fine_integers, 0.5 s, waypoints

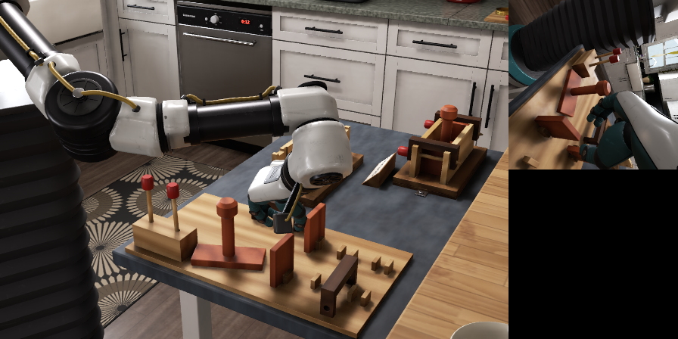R 369 -519 118, 44 25 -86, -49 87 0, 36, tips 15 21 124, 24 72 125, 6 72 125, -10 40 66, -22 39 60. Base. Camera -92 -1276 638, 43 79 -43, 88 -48 -1
36950,-51862,11757,-6701,25306,1835,3611,1484,2126,12437,2367,7237,12539,631,7238,12534,-967,4029,6597,-2157,3911,5978,0,0,0

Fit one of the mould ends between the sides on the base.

36915,-51860,11460,-6717,25342,1804,3723,1473,2139,12437,2365,7326,12462,623,7319,12460,-968,4029,6608,-2139,3913,5984,-10,-11,-2
